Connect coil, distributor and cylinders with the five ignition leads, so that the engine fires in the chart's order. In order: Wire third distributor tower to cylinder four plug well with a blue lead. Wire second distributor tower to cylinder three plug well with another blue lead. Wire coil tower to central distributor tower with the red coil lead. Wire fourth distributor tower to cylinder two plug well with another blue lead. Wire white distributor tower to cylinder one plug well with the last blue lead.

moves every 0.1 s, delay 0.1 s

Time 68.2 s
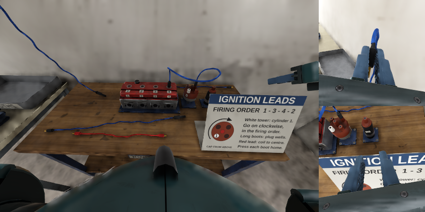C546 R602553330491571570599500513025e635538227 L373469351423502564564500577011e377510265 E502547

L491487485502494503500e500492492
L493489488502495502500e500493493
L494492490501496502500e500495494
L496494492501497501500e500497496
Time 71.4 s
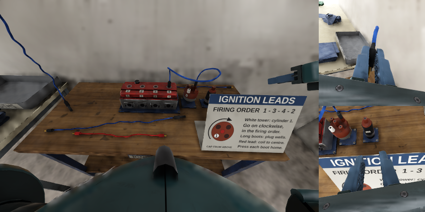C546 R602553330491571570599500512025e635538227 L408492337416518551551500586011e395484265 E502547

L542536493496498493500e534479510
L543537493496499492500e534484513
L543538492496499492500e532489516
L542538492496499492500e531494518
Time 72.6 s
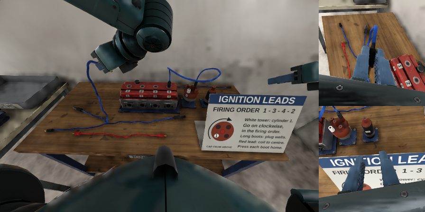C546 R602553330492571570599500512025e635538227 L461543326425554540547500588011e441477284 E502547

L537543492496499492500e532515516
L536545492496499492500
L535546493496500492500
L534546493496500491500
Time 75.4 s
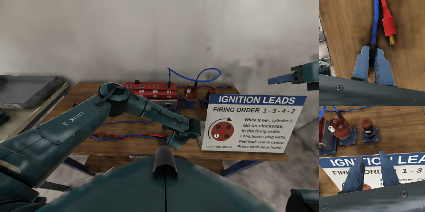C546 R602553330491571570599500513025e635538227 L513639313465592517544500590011e465556309 E502547

hold
hold
hold
hold
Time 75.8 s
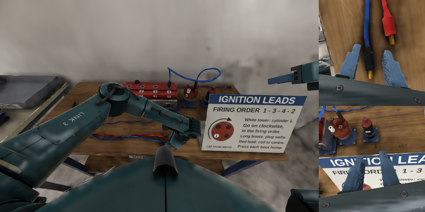C546 R602553330491571570599500513025e635538227 L513639313465592517544500590040e465556309 E502547

R500500500500500500530
R499500500500500499500 L500497500
R496501500500500497500 L500492500
R492502499501500494500 L500483500
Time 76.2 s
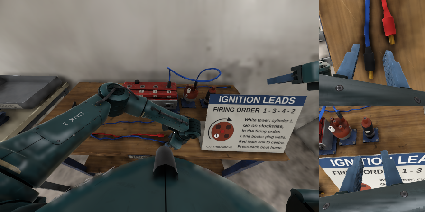C546 R602553330492571570599499512039e635538228 L513638313465592517544500590040e464555309 E502547

R488503499501500491500 L499474500500500500515
R485504498501499490500 L495472502499502501500
R484505498500499489500 L490475504498505501500
R484505498500500488500 L486481505497510503500
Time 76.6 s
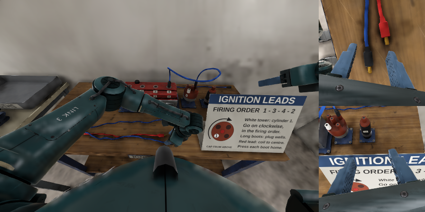C546 R596554330501570571598486513055e635537232 L512628313465592517546501589055e460549312 E502547

R483504498500500487500 L484488507496514504500
R484504498499499487500 L482493507496516505500
R484504498498499488500 L480495507495517506500e489487503
R484505498497500488500 L479496508495517506500
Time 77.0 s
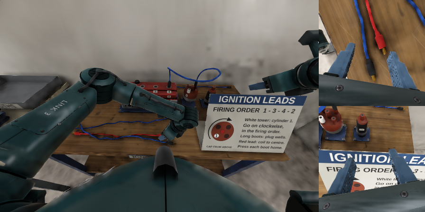C546 R590556329514570570594467514055e635535241 L505623316464591520563508577055e454543313 E502547

R484505498497500488500 L479496509495517506500
R483505498497500488500 L478496509495517506500
R483504497496500489500 L478496509495517506500
R482503497495500489500 L478496509495517506500
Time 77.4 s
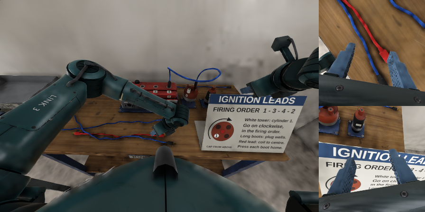C546 R583558328526569567587452516055e631532255 L496621320462589524580519558055e448539314 E502547

R482503497495500489500 L478496508494517506500
R482503497495500489500 L478496508494517506500
R482503497494500489500 L478496509495517506500
R482502497494500489500e478486534 L479496509495516507500
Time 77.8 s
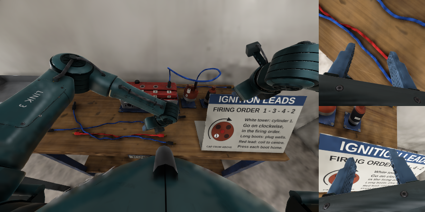C546 R575560327537569562578440520055e624529271 L486620323461588527589530533055e440535314 E502547

R481502497493500490500e476480531 L479497508495516507500
R482500497493500490500e474478528 L478497508495516507500
R482500497492500490500e474477525 L478496509495517507500
R483500497492500491500e472479522 L478496509494517507500
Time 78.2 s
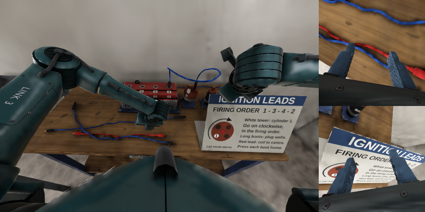C546 R567560325548568555568431526055e613520283 L477618327459586531591540508055e434531313 E502547

R483500496492500491500e473478519 L478496509495516507500
R483501496491500492500e470476516 L479497508495516507500
R482500497491500492500e469478515 L479496508495516507500
R482499496491500492500e469481514 L478497509494516508500e483494495
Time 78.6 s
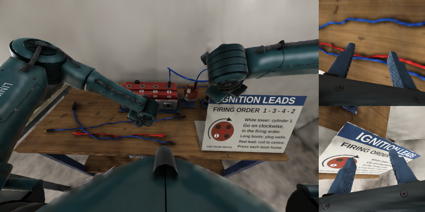C546 R560560324557568547558427535055e600511291 L468617331459584535585549483055e427527312 E502547

R482499496490500493500e469481511 L478497509494516508500e479500494
R481499496490500494500e469484510 L478497508495516508500e477502493
R481499496490500494500e469487509 L479497508495516508500e477503493
R486499497493500495500e477491506 L484498506496512506500e483503495
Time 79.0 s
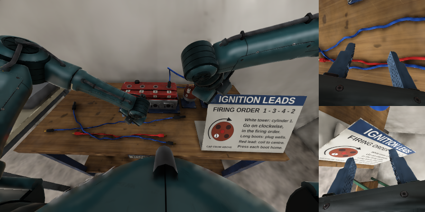C546 R552560322564568537551427546055e587504295 L458615335458582539572556459055e418527309 E502547

R493499499496500498500 L493499503
R499500500
hold
hold
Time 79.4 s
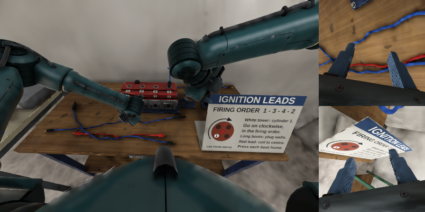C546 R549560321566567533548428550055e585503296 L455615336458582540567557452055e416528309 E502547

hold
R492499498496500498500e486493501 L491499503498507503500e490503496
R484498497491500495500e473487502 L481498507496513507500e479505492
R479498496489500494500e468485502 L472497510495516508500e471508488
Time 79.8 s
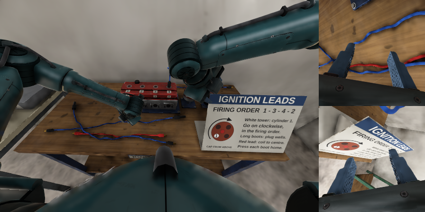C546 R547560321567567530547429553055e579500296 L453614337458581541561558447055e411528307 E502547

R480500496489501495500e469487501 L469496512495516508500e467509484
R483501496489501496500e471489500 L468496513495516509500e468507482
R483502496488500497500e472491499 L467496513494516509500e470506481
R483502496488500497500e473493499 L466496513494516509500e470507479
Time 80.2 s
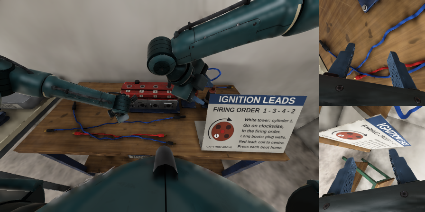C546 R539560319573566518542436564055e566495297 L440613343458579545539560431055e398531299 E502547

R484504497488500498500e474495499 L467497513495516509500e472509478
R485505497488501498500e475497499 L467497513496515509500e476504479
R486506496488501498500e476499499 L467497512495515510500e479502479
R486508496489500499500e478500499 L467496513495516510500e480503479
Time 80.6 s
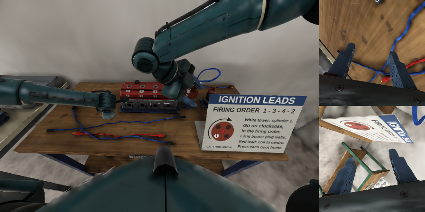C546 R532561318575566506541447575055e555494296 L426611348459577549514559420055e387534290 E502547

R486510497489500500500e479502500 L467497513495516510500e480506478
R485514497489500501500e481509504 L467498512495515510500e482506479
R482519496489500501500 L467498513496515510500
R482525496490500501500 L469498513496515510500
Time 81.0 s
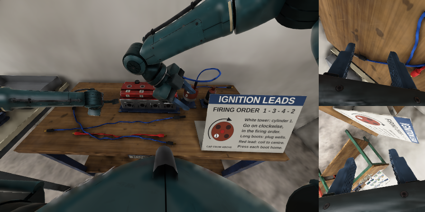C546 R526566316575566495541461582055e547498298 L411610354460574553487553416055e380536282 E502547

R483529497491500502500 L469499512495515510500e489504484
R487532497492501502500 L469500512495515510500
R489534497493501502500 L469502512496515510500
R491535498493500502500 L467502513496515511500
